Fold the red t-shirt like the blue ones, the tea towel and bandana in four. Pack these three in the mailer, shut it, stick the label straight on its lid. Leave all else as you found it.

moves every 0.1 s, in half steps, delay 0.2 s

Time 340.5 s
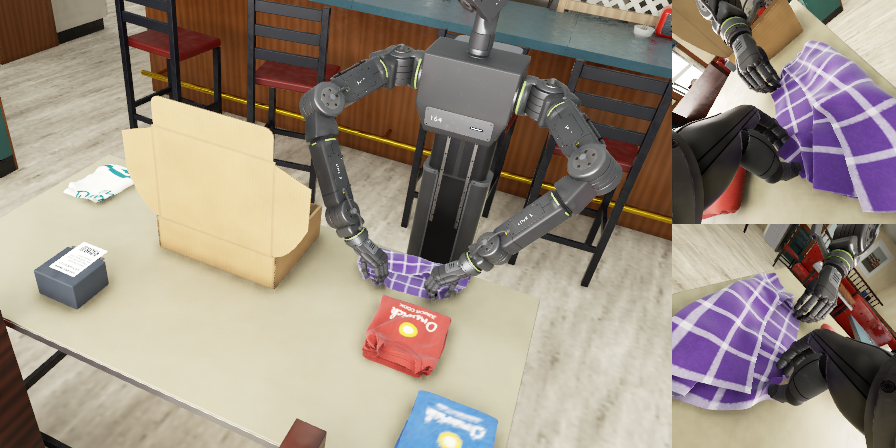C535 R552755553504600498592496462019t512521604i517554605m503552605r490549603l476552592e508657605 L594755541496600500600504494021t512481604i517448605m503447605r490449602l477444592e665655542

R506500499t501505500i500496500m500495500l501494500 L494500501i500505500m500505500r500506500l500505500
R506500499t500505500i500495500m500495500r500495500l501494500 Lt500495500i500505500m500505500r500506500l500505500
Rt500505500i500495500m500495500r500495500l501494500 L496500502t500495500i500506500m500505500r500506500l500505500
Rt500505500i500495500m500494500l500495500 Lt500495500i500506499m500505500r500505499l500505500
R503500501t500506500i500495500m500494500 Lt500495500i500506499m500505500l500505500
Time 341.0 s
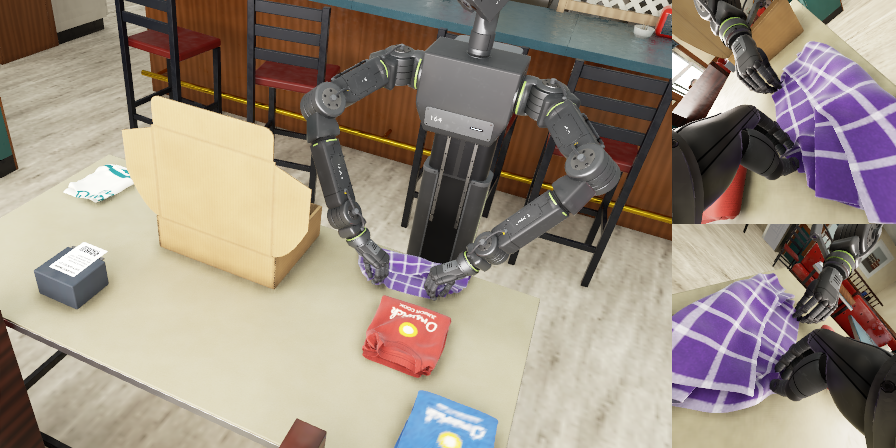C535 R553755552504600498592496462008t513527605i517549605m503545605r490542603l477545592e508657605 L592755541496600501600504494010t513476604i517454606m503454605r489457603l477451592e664655542

Rt500506500i500495500 Lt500495500m500506500l500505500
Rt500507500i500494499 Lt500495500i500504499r500501500l500505500
Rt500508499i500494498m501498499 Lt500494500
Rm501498499 Lt501490497i499506498m501503498
Rt501516494i499489496m501496497 Lt502481493i498511495m501506496
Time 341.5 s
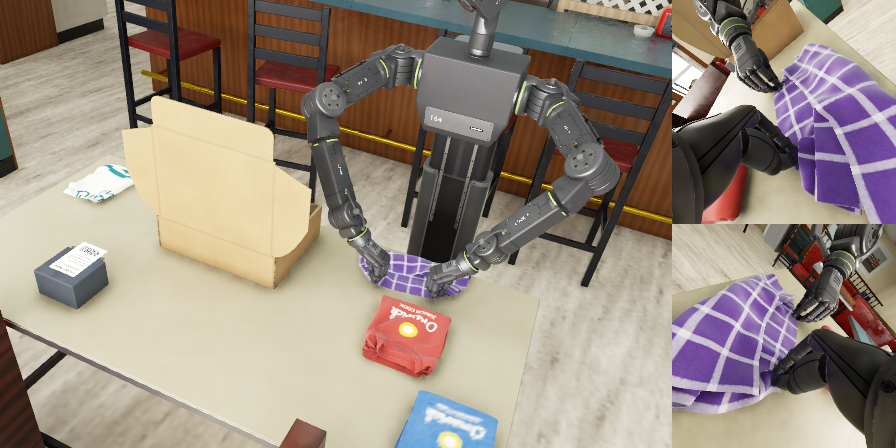C535 R553755552504600498592496462000t512531606i518544606m503539606r490538603l477540592e509657605 L592755541496600500600504494000t513472605i518459605m503461606r489462602l477459592e664655542

Rt503523490i498485494m501494497 Lt503475489i498515493m501508496
Rt503525488i498484493m501493496
hold
hold
Lt502476490
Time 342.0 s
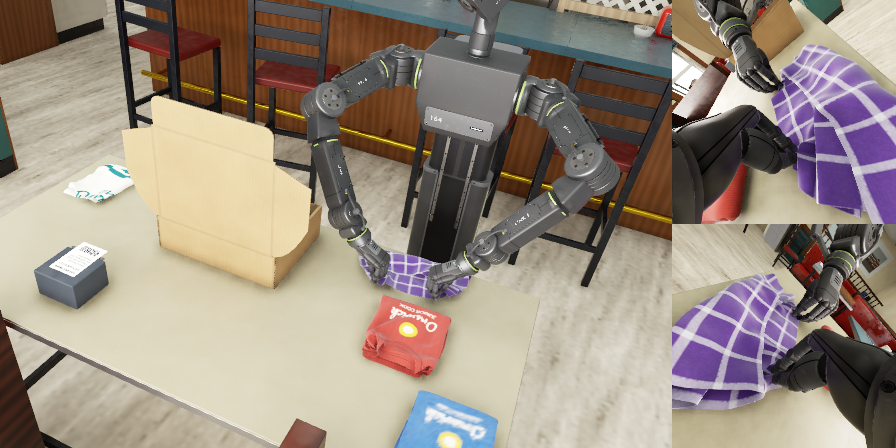C535 R553755552504600498592496462000t512535605i521543606m504537605r490538602l477540592e509658605 L592755541496600500600504494000t513471605i518460605m502462605r489462602l477460592e664655542

hold
R501496502500502500500 L501498502
R501492502498506501500t504523489 L501494502498498501500
R499484503497512504500 L501486502496496500500
R500474504496516505500 L501476502495494498500
R501464506494522505500 L501464502493492499500
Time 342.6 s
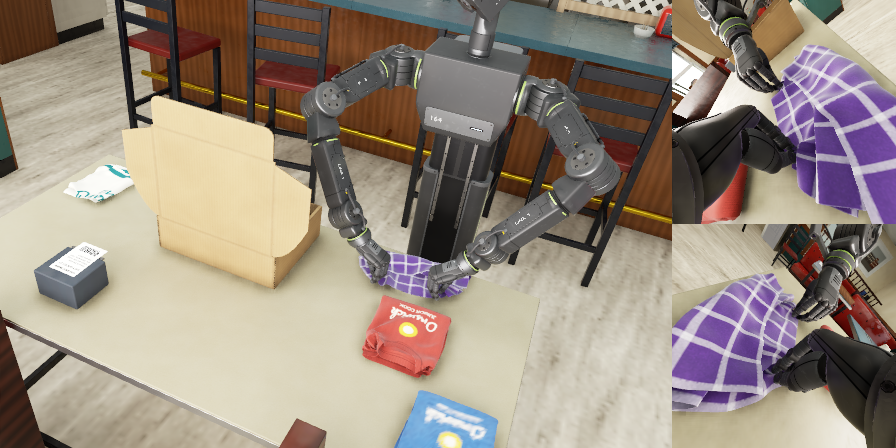C535 R553754552503600497591496460000t511536604i519544606m503537605r490538602l477540592e508656605 L592755541496600500600504495000t513470605i517459605m502463605r489462602l477460592e664655542

R502456508492526506500 L503456501493492499500
R501450506492530506500 L502450499493490499500
R503444505492528506500 L502444499493490499500
R501438502494526505500 L501438497493490499500
R501434502495522503500 L501434497494490501500
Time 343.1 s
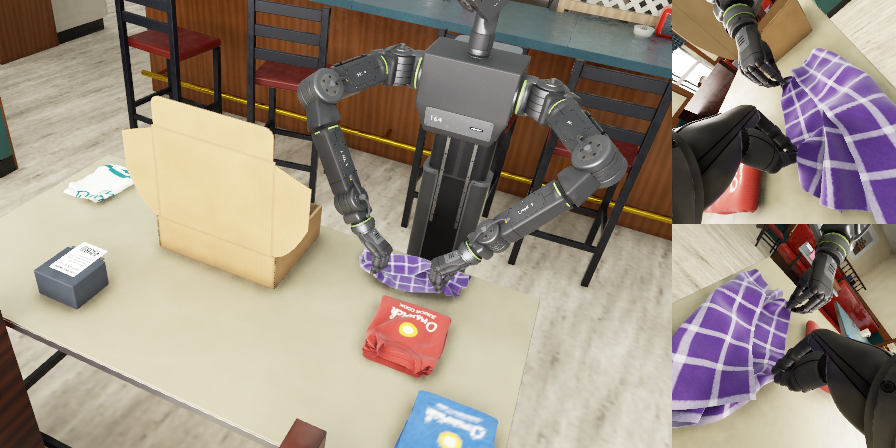C535 R553747553499600493584497446000t512537604i519544606m503537605r490538602l477540592e506649606 L592747540496600495600504500000t513470605i517459605m502463605r489462602l477460592e666649542

R500432500496520500500 L502432495496492502500
R500430500497518499500 L501430493496492502500
R499430498497516499500 L501430493496492502500
R499430498497516499500e501444515 L498430492496492502500
R498430496497516499500e498448519 L498430492496492502500
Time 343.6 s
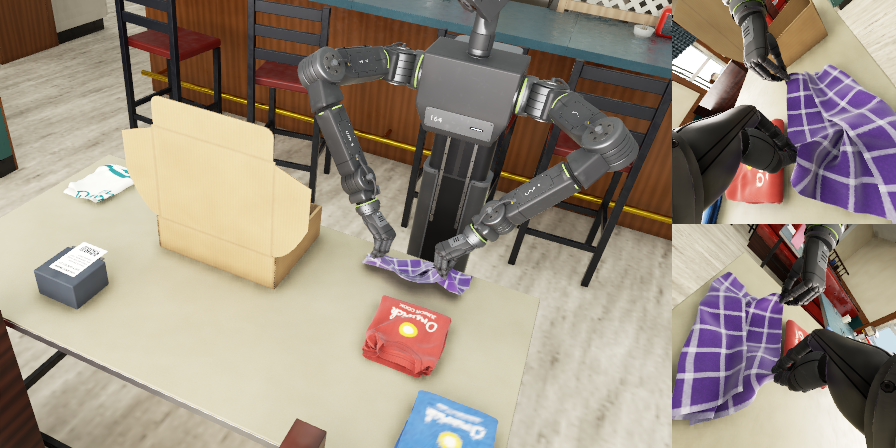C535 R553734552496599490575496434000t512537604i519544606m503537605r490538602l477540592e506636608 L592734539496600491600505506000t513470605i517459605m502463605r489462602l477460592e668638542

R498430496497516499500e497452521 L498430492497492504500
R498430496497516499500e501450520 L498430492497492504500
R499430498496516500500e504450521 L500430491496492502500e513452516
R498428496497514499500e506448521 L498428492498492501500e514452518
R498428496498512501500e506450521 L498430492498494501500e514454518
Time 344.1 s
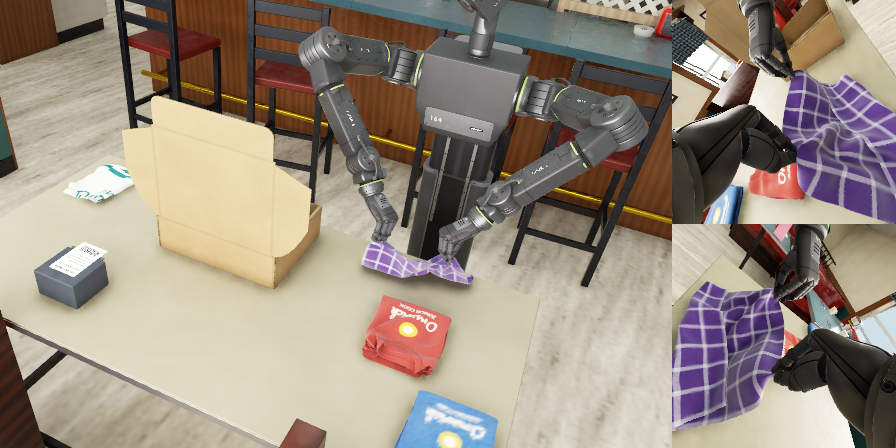C535 R553719551495599488566494426000t512537604i519544606m503537605r490538602l477540592e505623612 L592719536495599488599507512000t513470605i517459605m502463605r489462602l477460592e671625546

R500428496500508500500e509450522 L498430492500496500500e510454520
R498430496502506499500e511450521 L497430490500496500500e508454521
R497430495e513452520 L497430490502496499500e506454521
R497430495504504498500e515452521 L495428491e505454522
R499430494e517452520 L496430493504498498500e504454525
